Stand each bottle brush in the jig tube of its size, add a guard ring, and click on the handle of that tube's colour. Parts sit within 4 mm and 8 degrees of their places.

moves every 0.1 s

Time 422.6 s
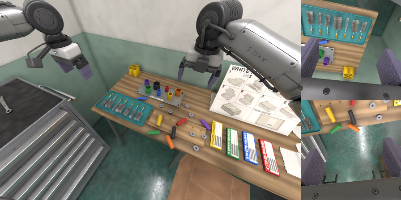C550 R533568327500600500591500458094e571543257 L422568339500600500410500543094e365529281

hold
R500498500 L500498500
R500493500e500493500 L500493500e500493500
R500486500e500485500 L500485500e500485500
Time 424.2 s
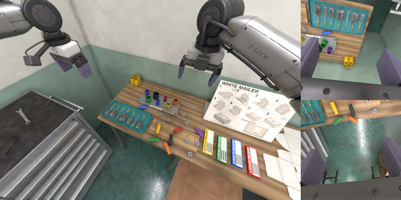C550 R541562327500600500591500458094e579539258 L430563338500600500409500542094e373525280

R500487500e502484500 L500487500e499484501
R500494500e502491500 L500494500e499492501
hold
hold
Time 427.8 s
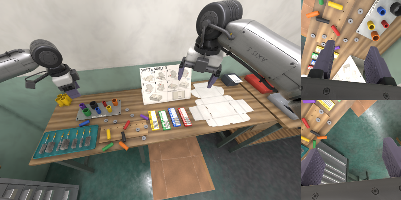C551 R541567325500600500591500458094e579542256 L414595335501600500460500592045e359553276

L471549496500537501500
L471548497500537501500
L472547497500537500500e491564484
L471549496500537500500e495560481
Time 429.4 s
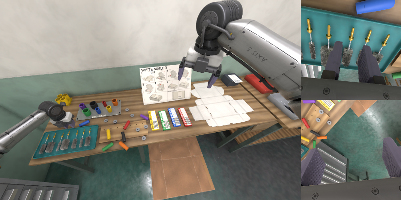C551 R541567325500600500591500458094e579542256 L373663330500600500599500517028e351606252

hold
L502504501
L503509501
L502516501
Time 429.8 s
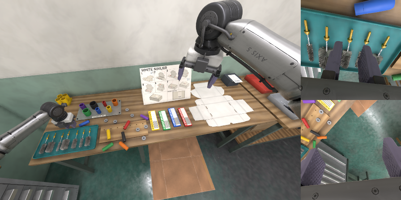C551 R541567325500600500591500458094e579542256 L373665330500600500599500517028e351606252

L501522501
L501526500
L501527500
L500527500500500500500
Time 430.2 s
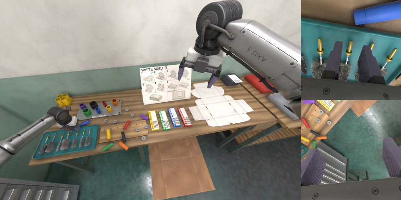C551 R541567325500600500591500458094e579542256 L374678330500600500599500517028e353610254

L500525500500501501478
L500518500
L500511500500500500472
hold
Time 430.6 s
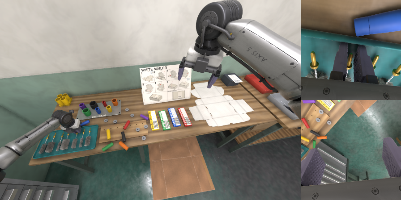C551 R541567325500600500591500458094e579542256 L374685330500600500599500516010e356614255

hold
L500500500
L500499500
L500495500
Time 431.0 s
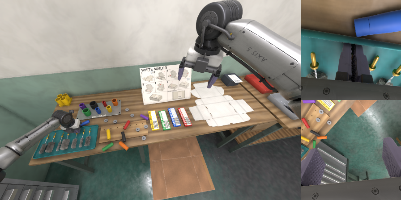C551 R541567325500600500591500458094e579542256 L374684330500600500599500516004e356614255

L500489501
L499479504503500500500
L498470510508501499500
L497468522518503498500
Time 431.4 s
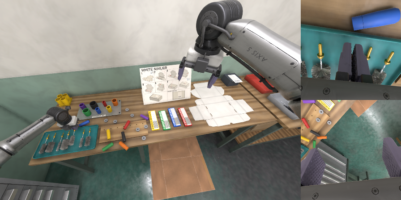C551 R541567325500600500591500458094e579542256 L373674334501600509599498515004e353610253

L496469533528505498500
L494469540534506498500
L493468544537506499500e506523481
L493467545539506500500e504515487
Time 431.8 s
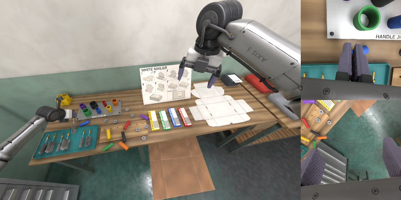C551 R541567325500600500591500458094e579542256 L371660352506582557600491503004e353614246

L493466545540505500500e498497496
L492465544540504501500e496490504
L493464543539503502500e502499510
L494465540538503502500e512517513
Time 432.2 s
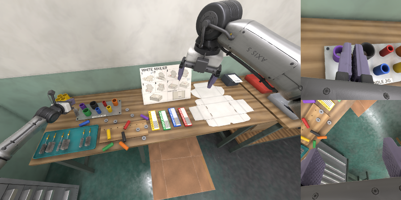C551 R541567325500600500591500458094e579542256 L368646369509543590600494493004e353613247

L495469536536503502500e522531516
L496481527528501501500e524533516
L498493518518500501500e521526514
L499501509509500501500
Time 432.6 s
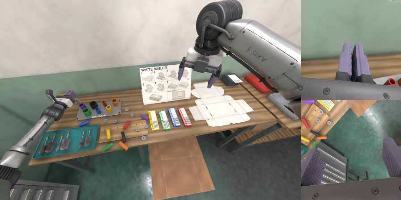C551 R541567325500600500591500458094e579542256 L366637381511502599599500489004e361625253

L500504503
L500504500
hold
hold
hold
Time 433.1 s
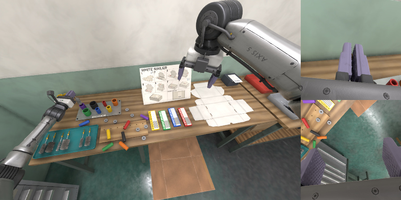C551 R541567325500600500591500458094e579542256 L366638381511501599599500489004e363626254

L500502500
L500505500
L500509500
L500511500
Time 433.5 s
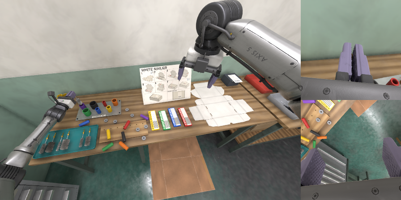C551 R541567325500600500591500458094e579542256 L366640381511501599599500489004e364627255

L500513500
L500514500
L500516500
L500518500
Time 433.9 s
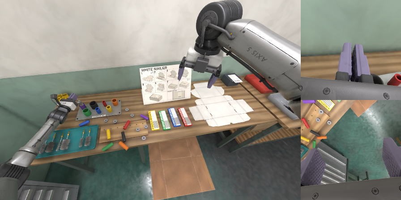C551 R541567325500600500591500458094e579542256 L366647381511501599599500489004e366629255

L500517500
L500514500
L500510500
L500506500
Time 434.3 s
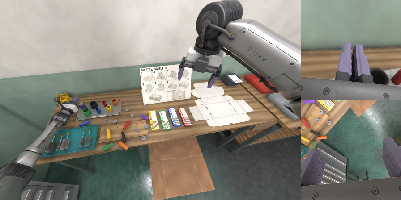C551 R541567325500600500591500458094e579542256 L366653381511501599599500489004e368632257

hold
hold
hold
L500500500500500500511
hold
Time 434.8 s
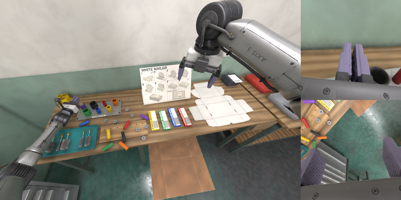C551 R541567325500600500591500458094e579542256 L366654381511501599599500489006e369632257

hold
hold
L500498498500500500506
L499495495
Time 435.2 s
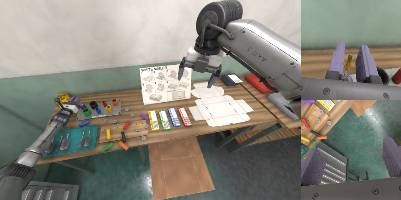C551 R541567325500600500591500458094e579542256 L366653381511501599599500489021e368632256

L497493489498500500500
L496491482494500499500
L493496476486500499500
L490507471477499498500
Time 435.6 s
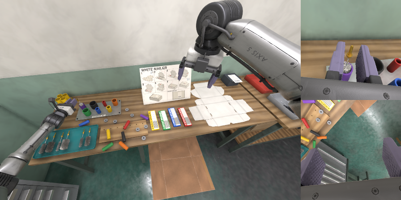C551 R541567325500600500591500458094e579542256 L364651374511512599599498490021e361626248

L489513470472499498507
L491514472473499499500e470439498
L492513475475498499500e479444505
L493513475476498499500e486449510
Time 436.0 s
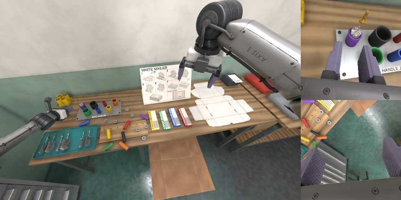C551 R541567325500600500591500458094e579542256 L360657359509553584600492495028e348602246

L492513473475497499500e491455510
L490514472473497499500e495471505
L490514469471497500500e498492498
L489515463467496500500e500507495
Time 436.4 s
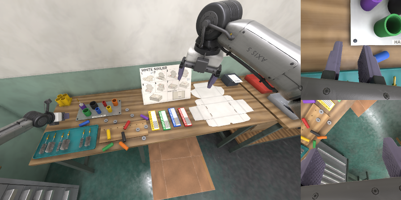C551 R541567325500600500591500458094e579542256 L356663346505583555600491503028e345590247

L488516458463494500500e502512498
L487515457463493501500e503511505
L487513462467494502500e504508509
L491509474477496502500e504507509
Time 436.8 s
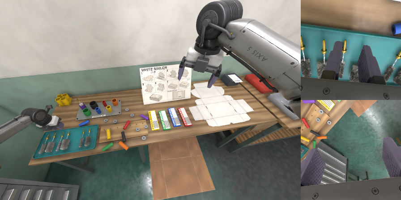C551 R541567325500600500591500458094e579542256 L350669329501600508599498515028e346594248

L495504486487498502500e503505506
L497502494494499501500
hold
hold
hold
